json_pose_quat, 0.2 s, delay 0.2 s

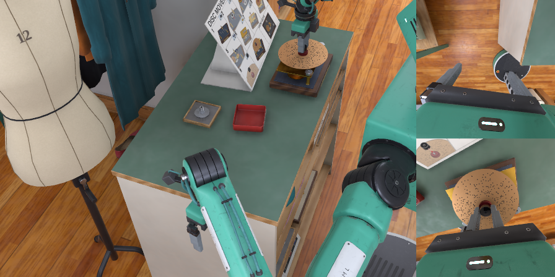R 540 -319 123, -1 0 -100, 7 -100 0, 25. L 348 488 224, 0 0 -100, 0 -100 0, 110. Base. Camera -75 965 1209, 44 -52 -73, -82 -57 -9
{"right": {"position": [0.540, -0.319, 0.123], "rotation": [0.001, -0.999, -0.036, 0.004], "gripper": 0.025}, "left": {"position": [0.348, 0.488, 0.224], "rotation": [0.001, 1.000, 0.000, -0.001], "gripper": 0.110}, "base": [0.000, 0.000, 0.000]}

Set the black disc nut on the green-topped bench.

{"right": {"position": [0.540, -0.319, 0.125], "rotation": [0.000, -0.978, -0.207, 0.005], "gripper": 0.000}}
